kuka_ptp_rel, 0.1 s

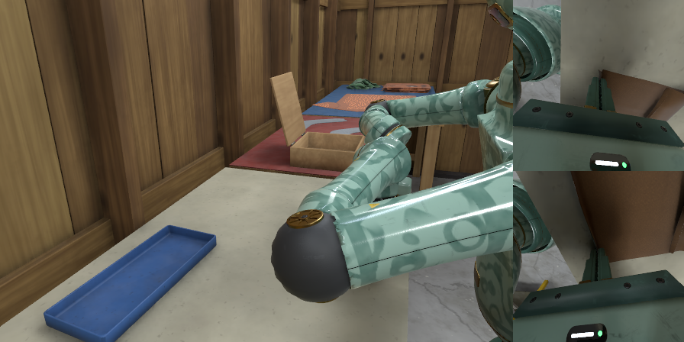R joints 89 29 -89 133 -143 116 -25, 346 -83 14, 0 0 -100, 100 0 0, 2. L joints 88 30 -89 134 113 -116 53, 344 85 14, 0 -1 -100, 100 2 0, 2. Torso joints 207. Base. Camera 303 711 423, 37 -87 -34, -92 -38 -2

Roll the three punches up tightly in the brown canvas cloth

R: PTP_REL {A1 1.81, A2 0.13, A3 1.43, A4 -1.29, A5 2.26, A6 0.61, A7 -1.77}
R: GRIP(0.3)
L: PTP_REL {A1 2.24, A2 0.14, A3 1.12, A4 -1.36, A5 2.90, A6 -0.08, A7 -1.39}
L: GRIP(0.7)
